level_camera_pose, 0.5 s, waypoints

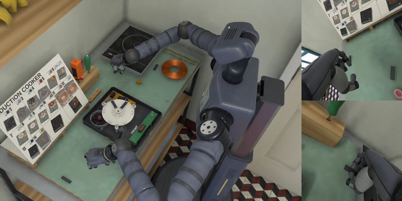R -73 1381 1270, 4 100 5, -72 -1 69, 3, tips 18 34 106, 18 59 108, 7 44 65, -10 42 58, -22 41 52. L -119 1291 651, 0 100 0, 98 0 -19, 14, tips 18 -26 107, 17 -67 108, 6 -44 74, -10 -40 66, -21 -39 59. Base. Camera 2253, 7 79 61, 100 -8 0
R482845567504600505428499569003t500500500i500500500m500500500r500500500l500500500 L470823413500600500598500481014t500500500i500500500m500500500r500500500l500500500 B500500500

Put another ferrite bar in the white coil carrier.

R484837546502599510409498542000t500503499i501496498m500499501r500500501l501499500
